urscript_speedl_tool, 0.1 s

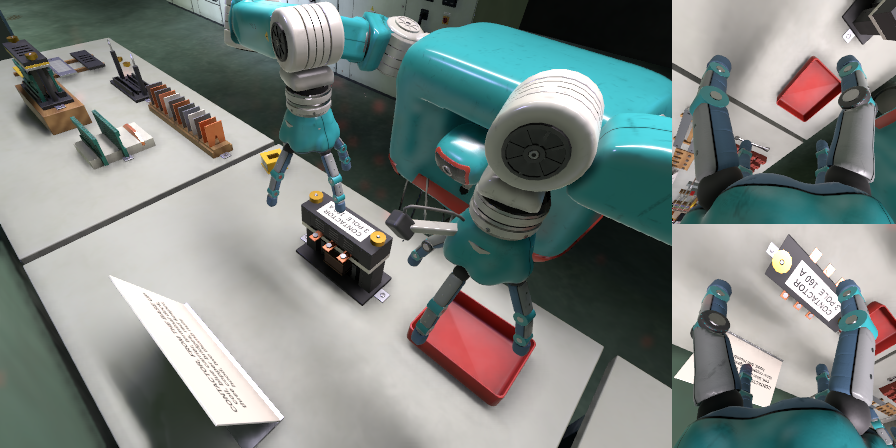R -29 358 459, 0 100 1, 63 1 -78, 126, tips 0 -73 123, 72 0 123, 0 72 123, -72 0 123. L 154 344 234, 0 100 0, -63 0 78, 126, tips 0 73 123, 73 0 123, 0 -73 123, -73 0 123. Base. Camera 588, 2 70 71, 100 -3 0

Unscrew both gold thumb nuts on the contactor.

speedl(in_tool([0.003, 0.003, 0.000, 0.00, 0.00, 0.00]), a=5) # right
rq_move(0) # right
set_thumb([0.000, 0.000, 0.000]) # right
set_index([0.000, 0.000, 0.000]) # right
set_middle([0.000, 0.000, 0.000]) # right
set_ring([0.000, 0.000, 0.000]) # right
speedl(in_tool([-0.006, -0.002, -0.002, 0.00, 0.00, 0.00]), a=5) # left
rq_move(0) # left
set_thumb([0.000, 0.000, 0.000]) # left
set_index([0.000, 0.000, 0.000]) # left
set_middle([0.000, 0.000, 0.000]) # left
set_ring([0.000, 0.000, 0.000]) # left
set_base([-0.006, 0.000, -0.01])
